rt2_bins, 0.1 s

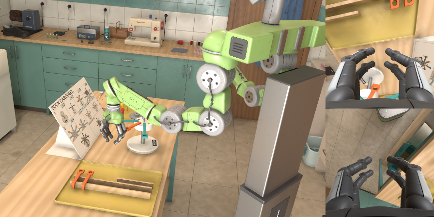R 448 -300 1053, 0 0 -100, 26 97 0, 34, tips 18 -25 146, 18 25 146, -18 25 146, -18 -24 147. L 496 359 1013, 0 0 -100, 87 50 -1, 23, tips 18 20 146, 18 -19 146, -18 -19 146, -18 19 146. Base. Camera -637 1083 1809, 67 -60 -43, -64 -76 7

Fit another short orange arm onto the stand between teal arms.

0 128 128 128 128 128 128 186 128 128 128 128 128 128 128 128 128 128 128 128 123 147 119 128 129 133 209 128 128 128 128 128 128 128 128 128 128 128 128 128 128 128
